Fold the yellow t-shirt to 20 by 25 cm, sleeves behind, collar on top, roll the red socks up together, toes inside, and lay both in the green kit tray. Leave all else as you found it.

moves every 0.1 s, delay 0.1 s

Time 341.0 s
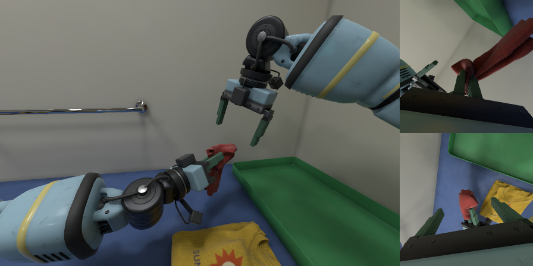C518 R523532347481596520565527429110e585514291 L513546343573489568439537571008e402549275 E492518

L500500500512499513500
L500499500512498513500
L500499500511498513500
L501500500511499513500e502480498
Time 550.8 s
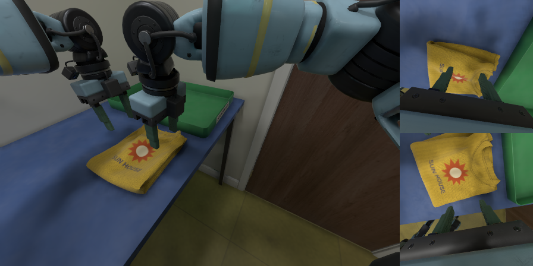C540 R477562318489599505546501589060e558510303 L442562337511599494547500588060e409509267 E488540

B493513475
B495509483
B498504492
hold
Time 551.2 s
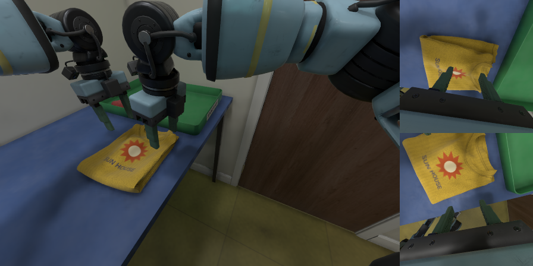C540 R477562318489599505546500589060e559510302 L442562337511599494547500588060e410509268 E488540

hold
hold
hold
R499501502 L499501501
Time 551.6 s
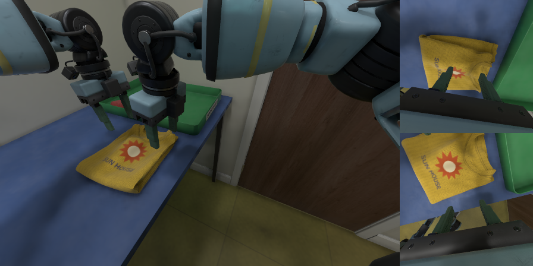C540 R477562318489599505546501589060e559510302 L442562337511599494547500588060e409509268 E488540

R497502505500499500503 L499503502500499500503
R496504507 L498504503
R495504508500499500500 L497504504500499501504
R495504509501498500500 L497505505500498501500
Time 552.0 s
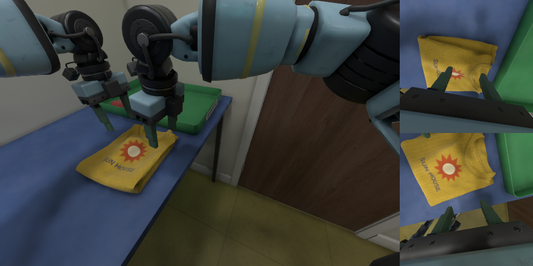C540 R476563320489599505545501589063e558511302 L441563338511599494546500589065e410509268 E488540

R494505510501498500504 L498506505501498501500
R494507510 L497507505501498501500
R494507510500498501503 L497507505500498501505
R494507510501498501500 L497507505500498501500
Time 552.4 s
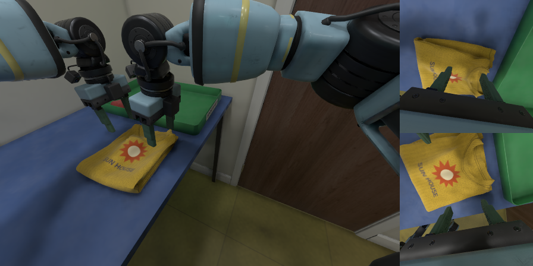C540 R473565325489599505543500590070e554513302 L440566340510599495543500590070e411511269 E488540

R494508509501498500503 L497507505501498501500
R495509508501498500500 L497508504501498501500
R496509507501497501500 L498509503500497501505
R497509505 L499509502500497501500
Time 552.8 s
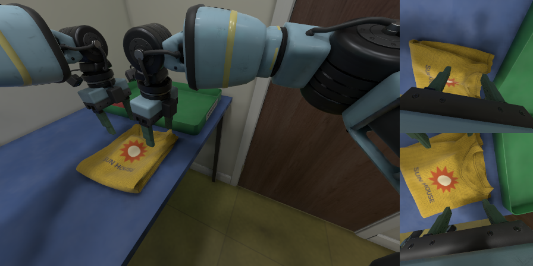C540 R471569328488599506540499592073e552516303 L439569342509600496540500592075e411513270 E488540

R498509503500498500500 L499508502
R498509502 L499508501501499500500
R498510502500499500503 L499509500
R499510501 L499509500
